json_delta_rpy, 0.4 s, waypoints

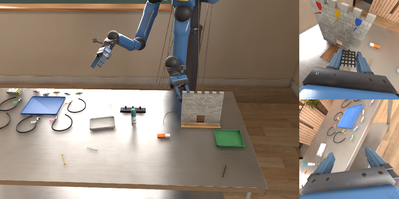R 650 173 131, 68 46 -57, 23 -87 -43, 94. L 313 691 106, 8 85 -52, 100 -9 0, 44. Base. Camera 989 1835 940, -32 -78 -54, -92 39 -1

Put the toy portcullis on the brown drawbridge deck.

{"right": {"position": {"x": -0.1, "y": -0.1, "z": 0.0}}, "left": {"position": {"x": -19.6, "y": 37.3, "z": -40.4}, "rotation": {"roll": -1.1, "pitch": 0.3, "yaw": 0.0}, "grip": 0.41}, "base": {"forward": -0.2, "left": 0.0, "turn_left": 0.0}}
